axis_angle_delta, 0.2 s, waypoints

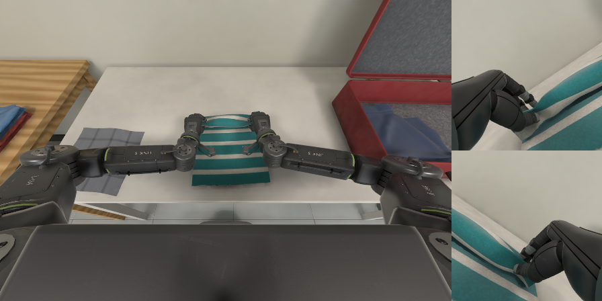R 533 -95 800, 64 20 -74, 75 3 66, 6, tips 13 24 105, 17 42 105, 5 42 107, -11 42 103, -24 43 92. L 525 89 799, 66 -15 -74, -75 -3 -66, 6, tips 13 -25 105, 21 -44 106, 2 -44 107, -11 -42 103, -24 -43 93. Base. Head 0 60. Camera 120 0 1285, 50 0 -87, 0 -100 0

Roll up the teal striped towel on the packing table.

right position: -0.4 0.3 1.2; rotation: 0.00 1.00 -0.09 5.6; gripper: 3.9; thumb: -0.1 -1.4 0.0; index: 0.1 2.5 0.1; middle: -0.2 2.3 0.0; ring: 0.0 2.3 0.0; little: 0.0 2.5 0.0
left position: -0.4 -0.4 1.3; rotation: 0.00 1.00 0.00 5.1; gripper: 4.0; thumb: -0.1 1.5 0.0; index: -0.1 -2.4 0.0; middle: 0.0 -2.3 -0.2; ring: -0.1 -2.5 0.0; little: 0.0 -2.5 0.0
head: -0.1 0.0
